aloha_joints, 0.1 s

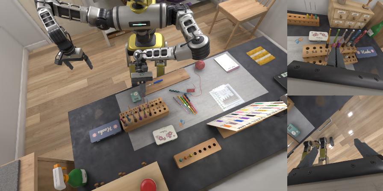R joints -7 112 19 123 -66 87 -143, 323 -336 254, 0 0 -100, 0 -100 0, 110. L joints 97 15 -109 120 35 -95 119, 465 24 182, 84 6 -54, 10 -99 4, 2. Torso joints 351. Base. Camera 822 113 835, -47 -12 -87, -6 99 -10
[1.698, 0.260, -1.900, 2.103, 0.602, -1.666, 2.071, 0.01, -0.121, 1.954, 0.328, 2.147, -1.148, 1.522, -2.489, 1.00, 0.351, 0.000, 0.000, 0.000]

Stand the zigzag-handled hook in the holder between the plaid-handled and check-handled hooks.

[1.662, 0.199, -2.028, 2.063, 0.397, -1.690, 2.111, 0.00, -0.122, 1.950, 0.325, 2.150, -1.153, 1.519, -2.487, 1.00, 0.353, 0.000, 0.000, 0.000]
